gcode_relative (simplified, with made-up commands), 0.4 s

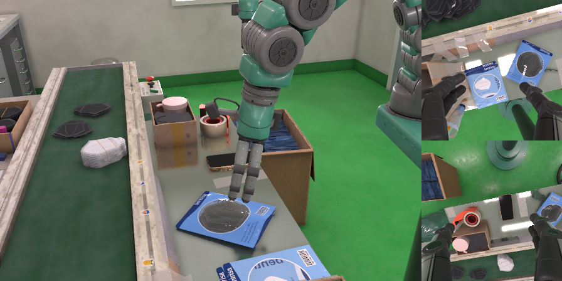R 584 -236 294, 0 0 -100, 0 100 0, 126, tips 0 -75 146, 12 74 147, -12 74 147. L 672 316 216, 19 -2 -98, -14 -99 -1, 95, tips 0 58 146, 12 -54 147, -12 -54 147. Camera 750 934 604, -4 -89 -45, -100 6 -3

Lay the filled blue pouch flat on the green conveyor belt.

T2 G91 G1 X-22.7 Y-49.4 Z-47.6 A0.3 B-12.4 C-9.0 S69.8
T2 M100 (thumb) 0.0 -10.2 0.2
T2 M100 (index) 0.0 12.7 0.0
T2 M100 (middle) 0.0 12.7 0.0
